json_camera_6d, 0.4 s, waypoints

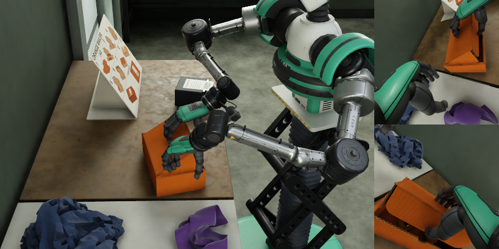R -18 49 1531, -27 84 47, -93 -10 -36, 65, tips 15 7 124, 21 86 125, 4 87 125, -13 84 121, -27 85 109. L -2 122 1305, 0 83 56, 77 36 -53, 56, tips 15 -12 124, 21 -82 125, 4 -82 125, -13 -83 122, -27 -85 109. Base. Camera 1011, 1 -83 -56
{"right": {"position": [-0.018, 0.049, 1.531], "rotation": [0.257, 0.536, -0.804, -0.928, -0.096, -0.360], "gripper": 0.065, "thumb": [0.015, 0.007, 0.124], "index": [0.021, 0.086, 0.125], "middle": [0.004, 0.087, 0.125], "ring": [-0.013, 0.084, 0.121], "little": [-0.027, 0.085, 0.109]}, "left": {"position": [-0.002, 0.122, 1.305], "rotation": [0.644, -0.426, 0.636, 0.765, 0.361, -0.533], "gripper": 0.056, "thumb": [0.015, -0.012, 0.124], "index": [0.021, -0.082, 0.125], "middle": [0.004, -0.082, 0.125], "ring": [-0.013, -0.083, 0.122], "little": [-0.027, -0.085, 0.109]}, "base": [0.000, 0.000, 0.000]}

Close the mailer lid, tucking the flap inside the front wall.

{"right": {"position": [-0.013, 0.060, 1.541], "rotation": [0.259, 0.536, -0.804, -0.902, -0.164, -0.400], "gripper": 0.046, "thumb": [0.015, 0.014, 0.124], "index": [0.021, 0.080, 0.125], "middle": [0.004, 0.083, 0.125], "ring": [-0.013, 0.082, 0.121], "little": [-0.027, 0.083, 0.109]}, "left": {"position": [-0.002, 0.122, 1.305], "rotation": [0.644, -0.426, 0.636, 0.765, 0.361, -0.533], "gripper": 0.056, "thumb": [0.015, -0.012, 0.124], "index": [0.021, -0.082, 0.125], "middle": [0.004, -0.082, 0.125], "ring": [-0.013, -0.083, 0.122], "little": [-0.027, -0.084, 0.109]}, "base": [0.000, 0.000, 0.000]}
